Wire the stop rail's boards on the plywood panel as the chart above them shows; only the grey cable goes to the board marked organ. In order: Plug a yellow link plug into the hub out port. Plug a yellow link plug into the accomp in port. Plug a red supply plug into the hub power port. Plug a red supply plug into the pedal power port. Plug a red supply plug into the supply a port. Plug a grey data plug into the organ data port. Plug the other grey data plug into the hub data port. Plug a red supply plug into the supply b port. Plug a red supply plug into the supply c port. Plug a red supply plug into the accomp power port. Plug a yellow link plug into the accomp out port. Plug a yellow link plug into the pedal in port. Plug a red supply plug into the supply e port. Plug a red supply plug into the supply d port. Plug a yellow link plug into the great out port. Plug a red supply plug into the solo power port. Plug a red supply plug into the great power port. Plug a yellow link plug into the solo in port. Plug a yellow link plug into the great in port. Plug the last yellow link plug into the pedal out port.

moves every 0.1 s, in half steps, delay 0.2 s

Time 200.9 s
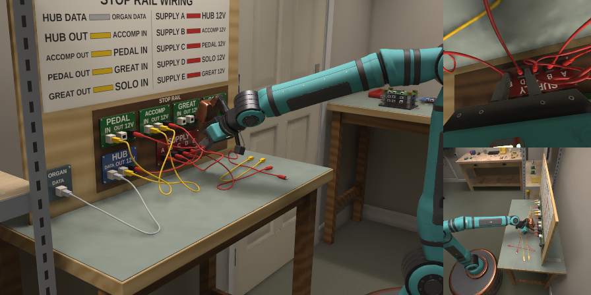C515 R488604634441565548437500423032

R631492552494552494500
R621504578493554496500
R610514599494554495500
R599522611493556495500
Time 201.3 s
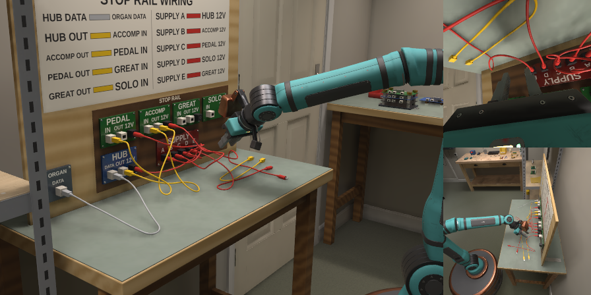C515 R508601638456567560419500441032

R585528619493556496500
R569534623493554496500
R550538617493550497500
R531540607495546496500
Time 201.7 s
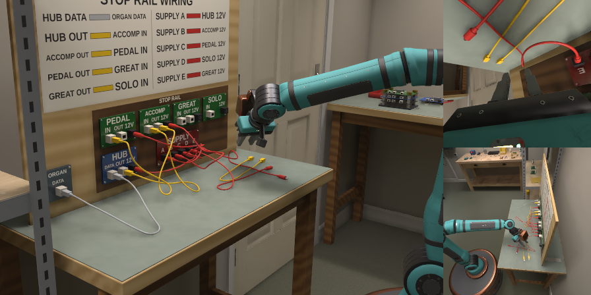C515 R522604654475571566406499466032

R515536586497536497500
R506528566498526498500
R502518541
hold
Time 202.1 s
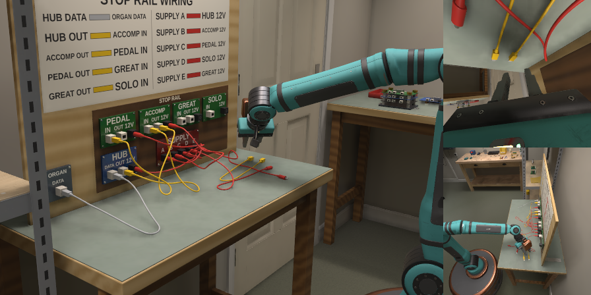C515 R527610670492573568401500488032

hold
hold
hold
R500514500500500500510
